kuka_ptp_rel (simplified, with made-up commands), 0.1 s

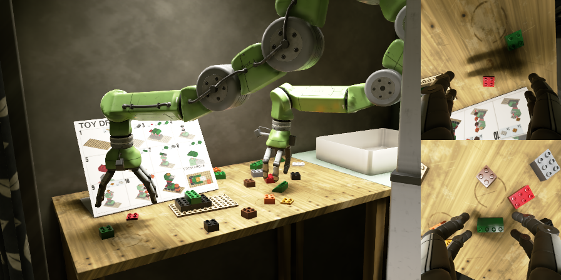R joints 0 -45 57 78 150 100 -130, 366 -195 58, 12 2 -99, 14 -99 0, 75, tips 19 -46 147, 18 45 146, -18 45 147, -18 -45 147. L joints 10 10 40 37 152 102 1, 570 269 72, 5 -5 -100, 73 68 0, 126, tips 18 75 147, 18 -73 146, -18 -74 146, -18 74 146. Torso joints 835. Base. Camera -233 901 427, 61 -77 -20, -79 -62 -4

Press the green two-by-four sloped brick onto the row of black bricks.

R: PTP_REL {A1 -0.27, A2 0.47, A3 -0.38, A4 -0.38, A5 0.14, A6 -0.40, A7 0.44}
R: GRIP(75.3)
